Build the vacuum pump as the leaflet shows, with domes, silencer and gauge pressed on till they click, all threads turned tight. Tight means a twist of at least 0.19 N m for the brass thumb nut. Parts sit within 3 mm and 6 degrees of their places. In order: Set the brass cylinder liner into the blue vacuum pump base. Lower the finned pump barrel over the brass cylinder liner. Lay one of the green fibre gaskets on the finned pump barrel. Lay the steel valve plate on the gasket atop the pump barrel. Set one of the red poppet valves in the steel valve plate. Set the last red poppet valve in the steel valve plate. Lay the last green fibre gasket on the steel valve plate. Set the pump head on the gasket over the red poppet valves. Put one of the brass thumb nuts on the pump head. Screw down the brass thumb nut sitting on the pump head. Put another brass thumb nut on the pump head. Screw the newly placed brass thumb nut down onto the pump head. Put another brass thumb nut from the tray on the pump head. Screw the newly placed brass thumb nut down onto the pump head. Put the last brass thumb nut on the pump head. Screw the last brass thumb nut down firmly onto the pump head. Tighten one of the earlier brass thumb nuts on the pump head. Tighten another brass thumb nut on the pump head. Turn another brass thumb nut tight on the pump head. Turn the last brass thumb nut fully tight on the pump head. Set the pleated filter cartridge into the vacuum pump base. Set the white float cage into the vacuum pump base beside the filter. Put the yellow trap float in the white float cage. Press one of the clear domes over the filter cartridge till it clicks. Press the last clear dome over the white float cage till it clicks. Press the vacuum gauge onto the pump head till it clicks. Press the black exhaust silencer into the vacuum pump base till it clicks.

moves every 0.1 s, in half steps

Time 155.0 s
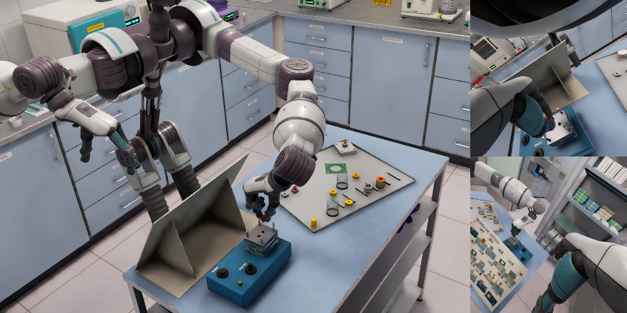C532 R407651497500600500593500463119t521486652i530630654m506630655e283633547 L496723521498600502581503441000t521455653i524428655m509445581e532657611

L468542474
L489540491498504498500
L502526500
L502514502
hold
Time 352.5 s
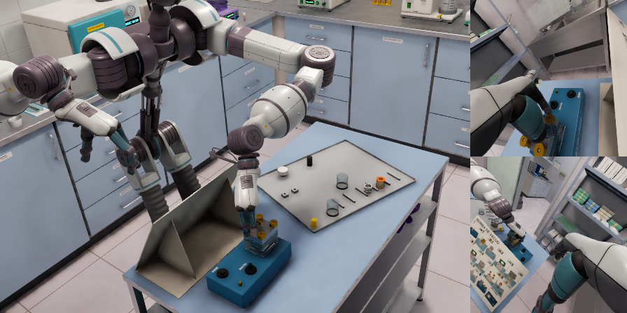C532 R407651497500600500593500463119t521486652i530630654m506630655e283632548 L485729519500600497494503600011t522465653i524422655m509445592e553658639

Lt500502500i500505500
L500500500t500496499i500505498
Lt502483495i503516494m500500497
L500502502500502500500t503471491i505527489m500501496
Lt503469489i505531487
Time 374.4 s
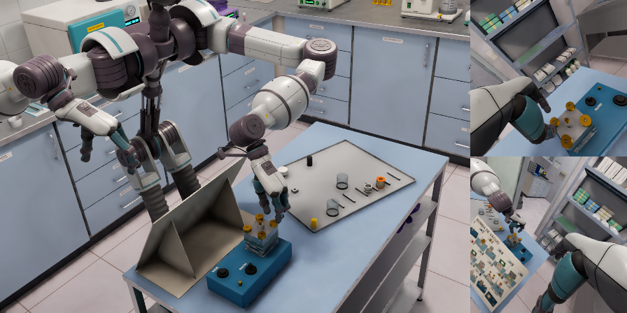C532 R407651497500600500593500463119t521486652i530630654m506630655e283632548 L505722524502600498441503580016t521468653i524416655m509446593e555653641

hold
L500492500500492500500
L500484500500484500500
L498480500500476500500
L498482500500472500500t500499500
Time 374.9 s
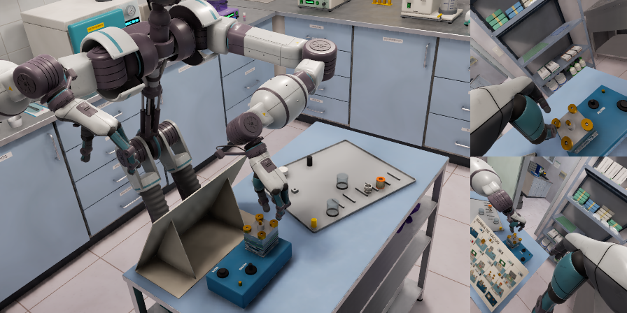C532 R407651497500600500593500463119t521486652i530630654m506630655e283632548 L505719524502600498433503574016t521468653i523416655m509446593e554653639

L498494500500470500500e484500473
L500510498500472500500
L502524498500482498500
L500532500
L500520500
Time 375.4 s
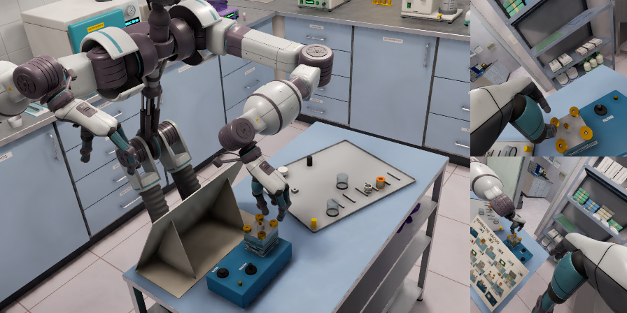C532 R407651497500600500593500463119t521486652i530630654m506630655e283632548 L505723524503600498420503559015t521467653i523416655m509446593e551656634

L500508502
L500500502500500500500
hold
hold
hold
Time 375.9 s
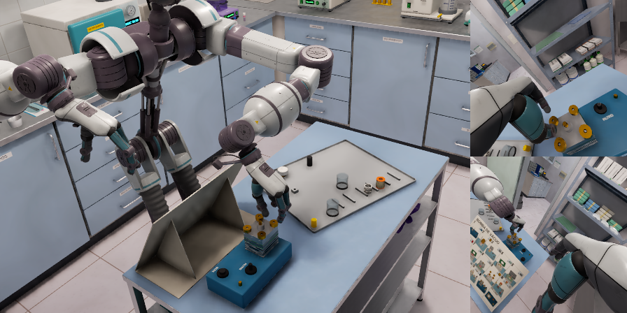C532 R407651497500600500593500463119t521486652i530630654m506630655e283632548 L504723524503600498420503559015t521467653i523416655m509446593e551656634

L504512498
L506524496500502502500
L504528498
L502520498e498504500
L500512500
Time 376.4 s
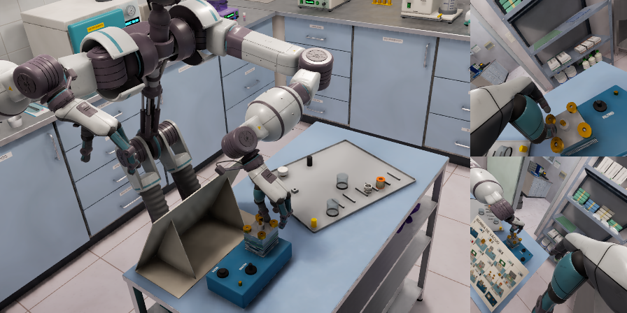C532 R407651497500600500593500463119t521486652i530630654m506630655e283632548 L505729524502600498420503560015t521467653i523416655m509446593e550659634

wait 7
L502500500
hold
hold
hold
L498500500t500498500i500504500
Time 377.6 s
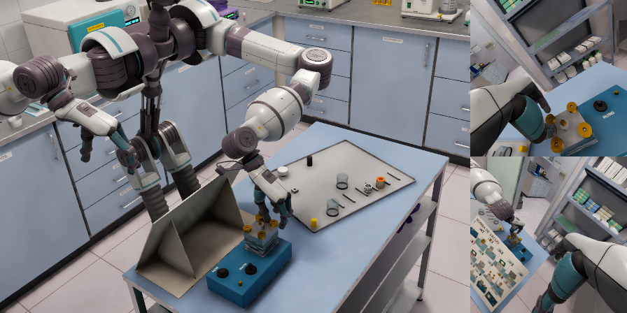C532 R407651497500600500593500463119t521486652i530630654m506630655e283632548 L506729524502600498420503560015t521466653i523416655m509446593e550659635

L498500502t500496500i500506500
L498500502i500506500
Lt500496500i500506500
L500500500500502498500t500500501i501507499
Lt501489497i502513496m500500498
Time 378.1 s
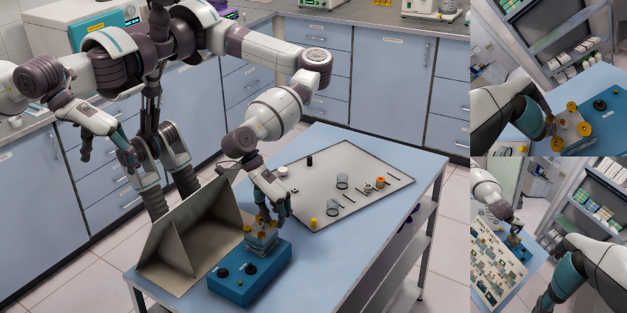C532 R407651497500600500593500463119t521486652i530630654m506630655e283632548 L505729524503600498421504561009t521464654i523423656m509446593e550659635

Lt503476492i505525490m500500496
L498502500500502500500t504465486i506534484
Li506533485m500500496
L498500500500504500500t504466486i505534484m500500496
L500500500500508500500m500500496
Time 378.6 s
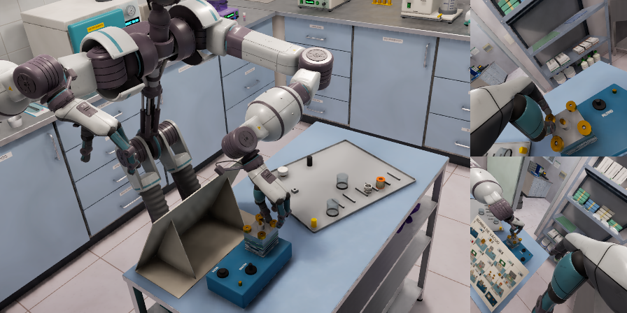C532 R407651497500600500593500463119t521486652i530630654m506630655e283632548 L505729524503600498422503562005t521461653i524425655m509446587e551659635

L500500500500512500500m500500496
L500500500500514500500
L500500500500514500500m500500496
L500500500500514502500
L500500500500516502500m500500496
